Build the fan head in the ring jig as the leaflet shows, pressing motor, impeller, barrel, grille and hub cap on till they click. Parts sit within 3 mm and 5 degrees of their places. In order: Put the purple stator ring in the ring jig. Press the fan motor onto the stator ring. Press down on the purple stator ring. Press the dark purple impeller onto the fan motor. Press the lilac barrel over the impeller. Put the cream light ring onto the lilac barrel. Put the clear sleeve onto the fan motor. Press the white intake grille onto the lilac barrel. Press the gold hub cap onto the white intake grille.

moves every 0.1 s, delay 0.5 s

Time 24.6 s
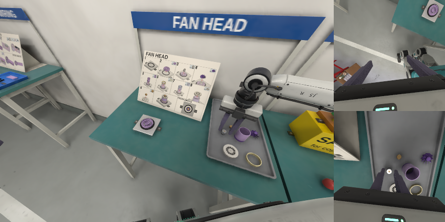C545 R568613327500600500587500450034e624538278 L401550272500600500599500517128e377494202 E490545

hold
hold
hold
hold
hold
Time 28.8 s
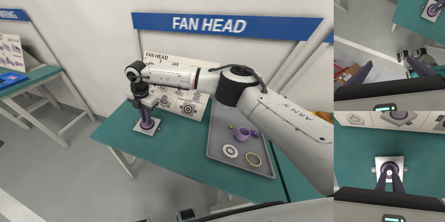C545 R474611341500600500587500450019e542539312 L401550272500600500599500517128e377494203 E490545

R500503500
R500501500
R500499500
R500498500
hold
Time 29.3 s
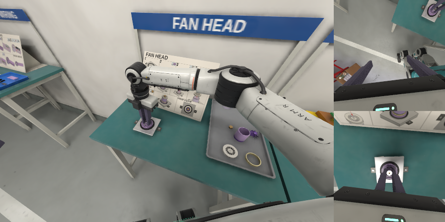C545 R474612341500600500587500450019e542540312 L401550272500600500599500517128e377494203 E490545

hold
hold
R500501500
R500502500500500500514
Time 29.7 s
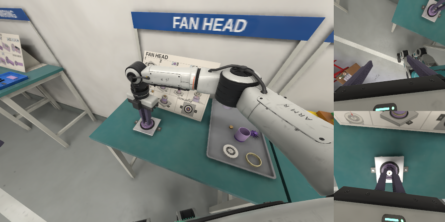C545 R474612341500600500587500450019e543540311 L401550272500600500599500517128e377494202 E490545

hold
hold
hold
hold
hold
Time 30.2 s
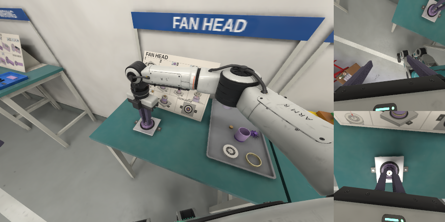C545 R474612341500600500587500450019e543539311 L401550272500600500599500517128e377494202 E490545

R500489500
R501478500
R503477500500501500500
R508482499500502499504
R523485497500505500500
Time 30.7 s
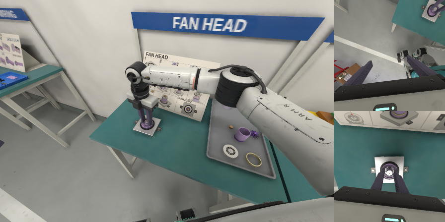C545 R474612341500600500587500450033e543540311 L401550272500600500599500517128e377494202 E490545

R538487496500509500507
R549489495500511500500
R553490494499512500504e552491499
R554491494499512500500
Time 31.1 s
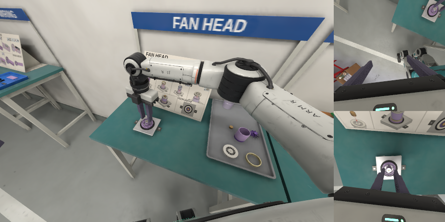C545 R475604341500600500586500449033e544536311 L401550272500600500599500517128e377494202 E490545

R554492493499512499503
R555493493499512499500
R555494494499513500503
R555494494499513500500
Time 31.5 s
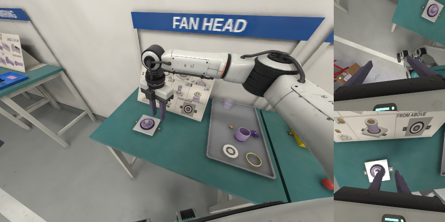C545 R492598339500600501578501438044e560533313 L401550272500600500599500517128e377494202 E490545

R555495493499512499504
R554496493499512499500
R554497494499512499500
R555498494500512499500
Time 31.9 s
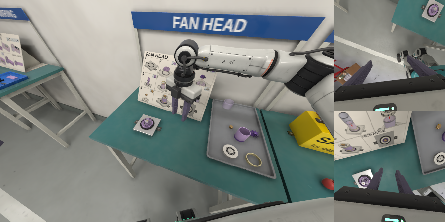C545 R516595336500600501565501424050e584530309 L401550272500600500599500517128e377494202 E490545

R555499494500512499500e534501467
R555500494499512500500e531500465
R554502494499512500500
R554504494500512499500
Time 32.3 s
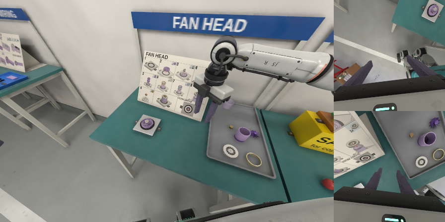C545 R541592333500600500550500413054e605531298 L401550272500600500599500517128e377494202 E490545

R554506493500512499500
R553510493500512499500
R552514494500512499500
R549521495499512499500
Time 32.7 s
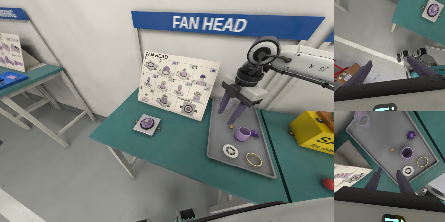C545 R565592330499600500532500405054e621531283 L401550272500600500599500517128e377494202 E490545

R543528496499511499500
R528529497500509500500
R513525498501507500500
R504514499
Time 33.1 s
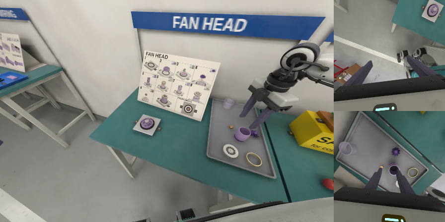C545 R589595327500600500514500401054e630535267 L401550272500600500599500517128e377494202 E490545

R501505500500501499500
hold
hold
hold
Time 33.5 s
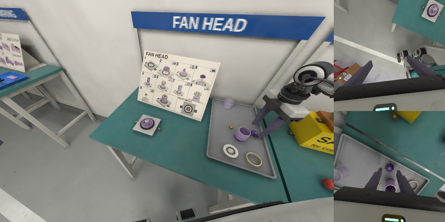C545 R605607325499600499499499400054e634537257 L401550272500600500599500517128e377494202 E490545

R499506501500501500500
R499513502
R500517501500501500500
R500515500
R500509499
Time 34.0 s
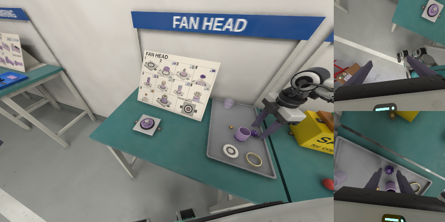C545 R606610325500600500496500400054e634537256 L401550272500600500599500517128e377494202 E490545

hold
R500500500
R500499501500500500474
hold
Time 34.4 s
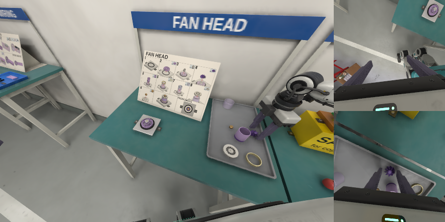C545 R605614326500600499495499400054e634538257 L401550272500600500599500517128e377494202 E490545

hold
hold
hold
hold
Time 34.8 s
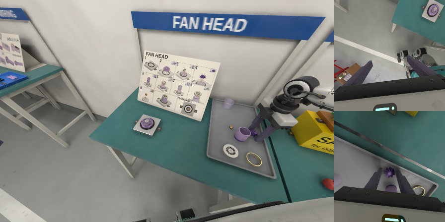C545 R605617326500600500495500400054e634538257 L401550272500600500599500517128e377494202 E490545

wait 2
R500488499
R499476500
R499471500
R495471500500498500500
R481476502500494500500
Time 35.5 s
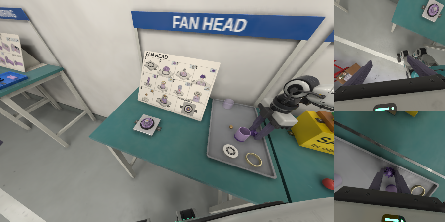C545 R605617326500600500495500400039e634538257 L401550272500600500599500517128e377494202 E490545

R465482504500491500500
R455488505499489500500e489494526
R450491506500488500500e487493530
R447493506500488500500e484492533
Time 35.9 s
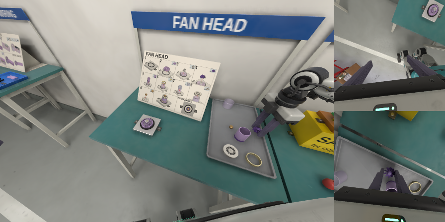C545 R605608326500600500495500400039e634537257 L401550272500600500599500517128e377494202 E490545

R447495506500488501500e481495535
R447496506500488501500e478497535
R447498506500488501500e475496535
R447497506500487501500e472495534
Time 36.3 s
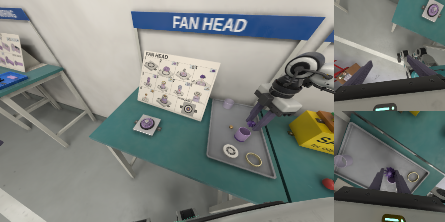C545 R592600327500600500508500400039e632536264 L401550272500600500599500517128e377494202 E490545

R447498506500487501500e469496533
R447499506500488500500e464496533
R447499506501488500500e461496531
R447499506501488501500e460496527
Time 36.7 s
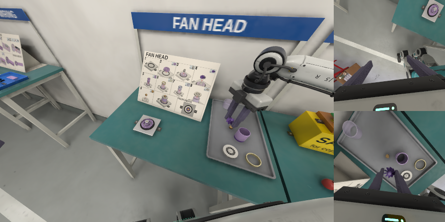C545 R568597330501600500526500403039e623534280 L401550272500600500599500517128e377494202 E490545

R447500507500487501500
R447501507500487501500
R447502506501488501500
R447502506501488501500
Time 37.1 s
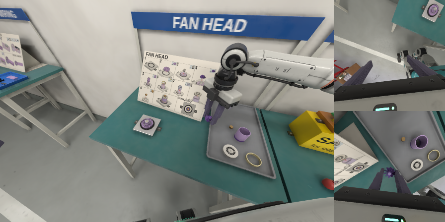C545 R544596333501600499544499410039e608531295 L401550272500600500599500517128e377494202 E490545

R447503506500488501500
R447505506500488501500
R448506506501487501500
R449508506501487500500
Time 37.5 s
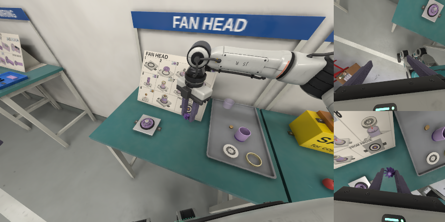C545 R520596336501600499561499421039e589530307 L401550272500600500599500517128e377494202 E490545

R451510506501488500500
R464514505501491501500
R479515504502494501500
R491510503
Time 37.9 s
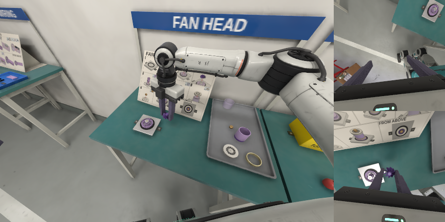C545 R496598338500600499575499434039e566531312 L401550272500600500599500517128e377494202 E490545

R498504501
hold
hold
hold
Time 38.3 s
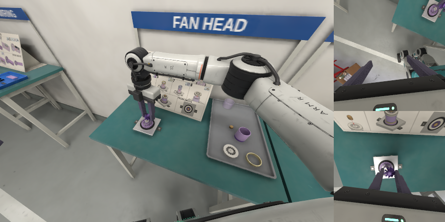C545 R476602340501600499585499448039e545534312 L401550272500600500599500517128e378494202 E490545

R500501500
R500502500
R500504500
R500506500
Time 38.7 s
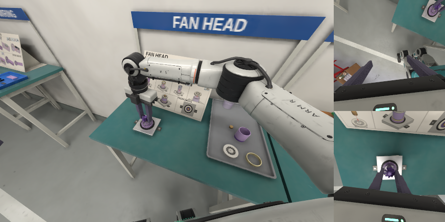C545 R474605341500600501587500450039e543535311 L401550272500600500599500517128e377494202 E490545

R500507500
R500507500
R500505500
hold
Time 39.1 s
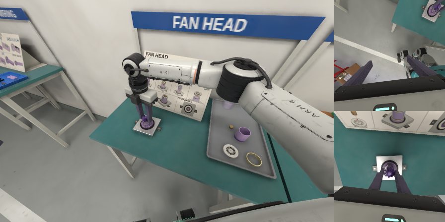C545 R474605341500600500587500450039e543536311 L401550272500600500599500517128e377494202 E490545

hold
R500506500
R500509500
R500512500
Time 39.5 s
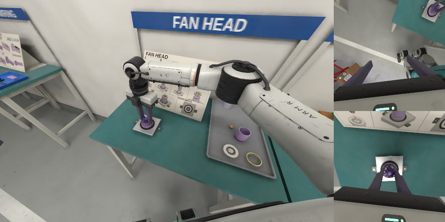C545 R474608341500600500587500450039e543537311 L401550272500600500599500517128e377494202 E490545

R500515500499500500500
R500515500
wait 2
R500509500
R500504500
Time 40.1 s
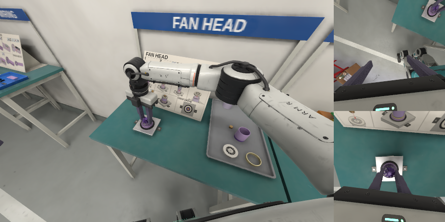C545 R474608341500600501586500450039e542537312 L401550272500600500599500517128e377494203 E490545

R500501500
R500499500
R500498500
hold
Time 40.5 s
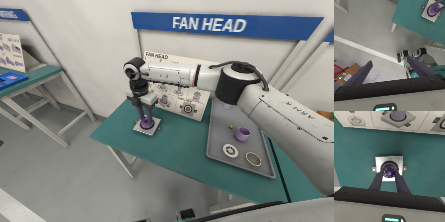C545 R474608341500600500586500450039e542538312 L401550272500600500599500517128e377494203 E490545

hold
hold
R500501500
R500502500500500500515
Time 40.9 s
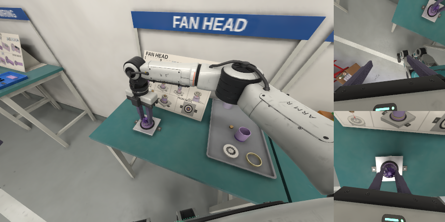C545 R474608341500600500586499450039e542537311 L401550272500600500599500517128e377494202 E490545

hold
hold
hold
hold
hold
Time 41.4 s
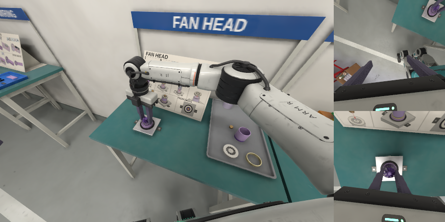C545 R474608341500600500586500450039e543537311 L401550272500600500599500517128e377494202 E490545

hold
hold
R500489500
R500478500
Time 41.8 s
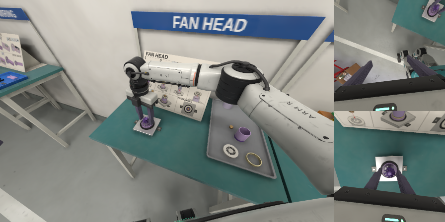C545 R474608341500600500586500450054e543537311 L401550272500600500599500517128e377494202 E490545

R503477500
R508483499
R523489496
R537493494500500500503
R548496492
R552497491499500500505
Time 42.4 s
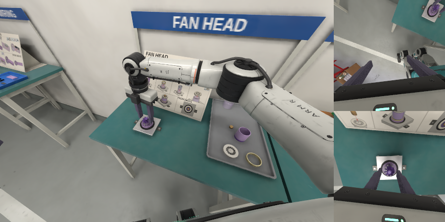C545 R474603341500600500586500450054e543535311 L401550272500600500599500517128e377494202 E490545

R553498491
R554499491e552498491
R555500491e553497486
R554500491499500499503
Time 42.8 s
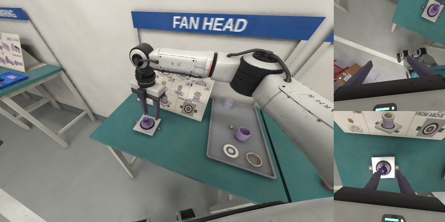C545 R484598339500600501586500450054e554532313 L401550272500600500599500517128e377494202 E490545

R554501491
R554501491
R554501490
R554501491
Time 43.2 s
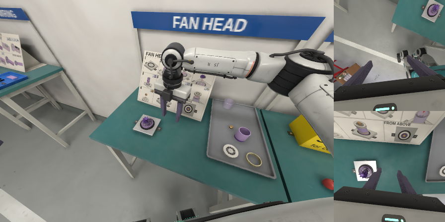C545 R507597335500600500586501450059e578531310 L401550272500600500599500517128e377494202 E490545

R554502491
R553503491500500500500
R553503491
R553503491
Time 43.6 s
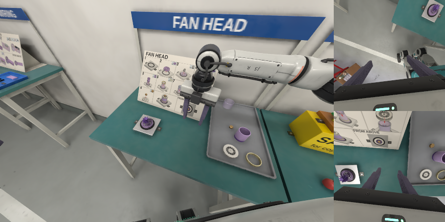C545 R531597331500600500586500450062e600532301 L401550272500600500599500517128e377494202 E490545

R553504491
R551506492
R540507493
R528507495
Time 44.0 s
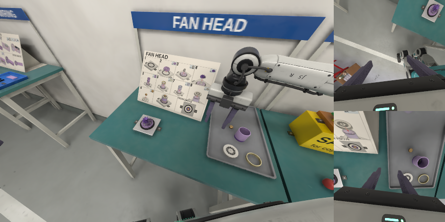C545 R555598327499600500587501450062e618534286 L401550272500600500599500517128e377494202 E490545

R514505498
R504502500
hold
hold
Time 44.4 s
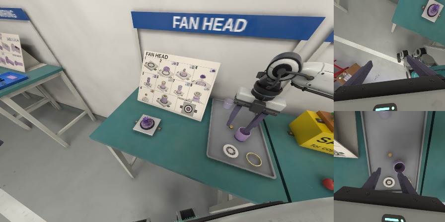C545 R579600323499600500587501450062e630536268 L401550272500600500599500517128e377494202 E490545

R500507500
R500514500
R500517500
R500515499
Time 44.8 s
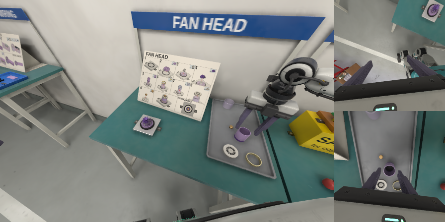C545 R586602322499600500587501450062e632537262 L401550272500600500599500517128e377494202 E490545

R500509500
hold
hold
R499500500500500500473
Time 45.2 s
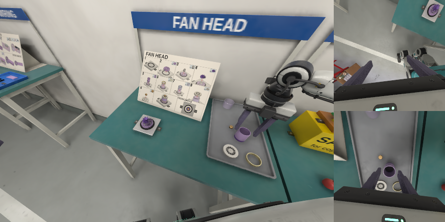C545 R586605322500600500586500450062e632537262 L401550272500600500599500517128e377494202 E490545

hold
R500500500
hold
hold
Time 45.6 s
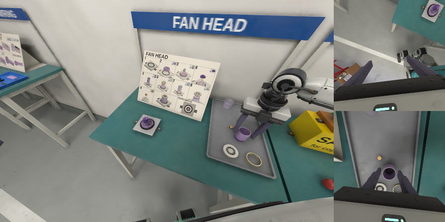C545 R586609322500600500586500450062e632538262 L401550272500600500599500517128e377494202 E490545

hold
hold
hold
R489494502
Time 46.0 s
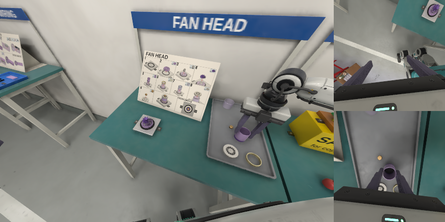C545 R586609322500600500587500450047e632538262 L401550272500600500599500517128e377494202 E490545

R477488504e493495518
R463486506e487493529 Le500498500
R453487507e481494536
R449487508e475494540
R448487509
R447488509
R447489509
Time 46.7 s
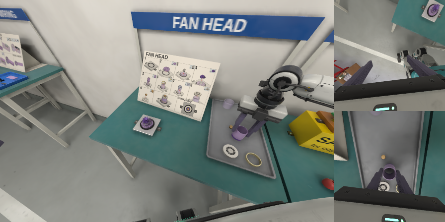C545 R581607323500600500586500450047e631538266 L401550272500600500599500517128e377494202 E490545

R447490509
R447490509
R447491509
R447491509
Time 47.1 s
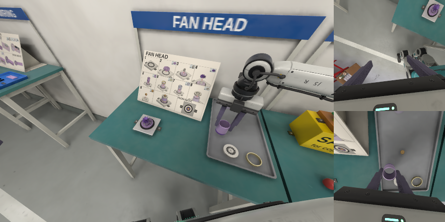C545 R559600326501600500586499450047e620533283 L401550272500600500599500517128e377494202 E490545

R447492509
R447492509e451492518
R447493509e450492514
R447494509e450494510
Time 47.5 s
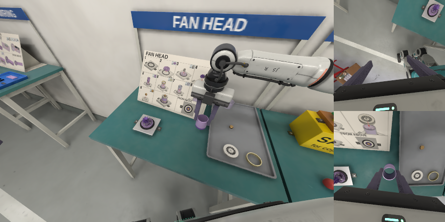C545 R535596330501600500586499450047e603531299 L401550272500600500599500517128e377494202 E490545

R447496509
R447498510
R449502509
R455506508
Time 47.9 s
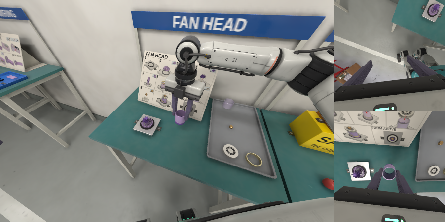C545 R511592334501600499586499450047e582529309 L401550272500600500599501517128e377494202 E490545

R472512506
R488516503
R497511502
R500504501
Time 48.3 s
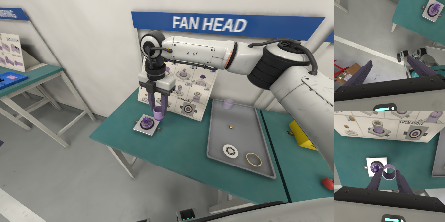C545 R487590338500600499586499450047e557527312 L401550272500600500599500517128e377494202 E490545

hold
hold
R501502500
R501504500
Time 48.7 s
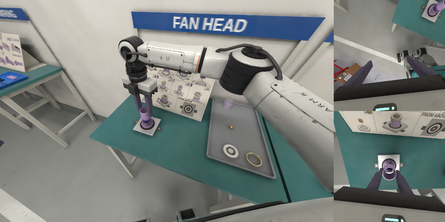C545 R474595341500600500586500450047e543530311 L401550272500600500599500517128e377494202 E490545

R500510500
R500517500
R500521500
R500521500
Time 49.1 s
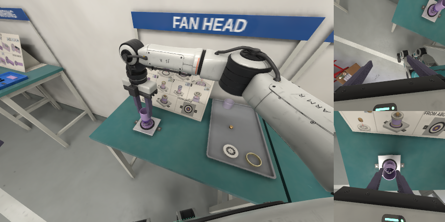C545 R474596341500600500586500450047e543530311 L401550272500600500599500517128e377494202 E490545

R500516500
R500511500
R500512500
R500515500
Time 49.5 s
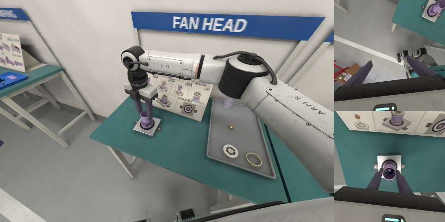C545 R474601341500600500586500450047e543533311 L401550272500600500599500517128e377494202 E490545

hold
hold
hold
R500508500
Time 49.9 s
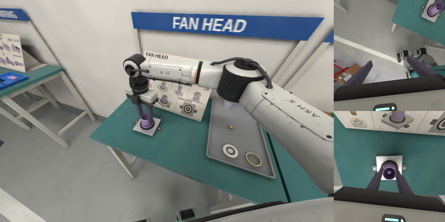C545 R474606341500600500586500450047e543536312 L401550272500600500599500517128e377494202 E490545

R500504500
R500501500
R500499500
R500498500
hold
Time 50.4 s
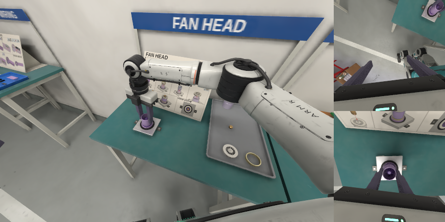C545 R474606341500600501587500450047e543536312 L401550272500600500599500517128e377494203 E490545

hold
hold
R500501500
R500502500500500500515
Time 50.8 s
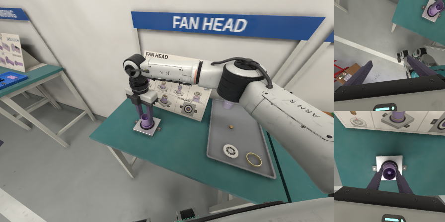C545 R474606341500600500586500450047e543536311 L401550272500600500599500517128e377494202 E490545

hold
hold
hold
hold
hold
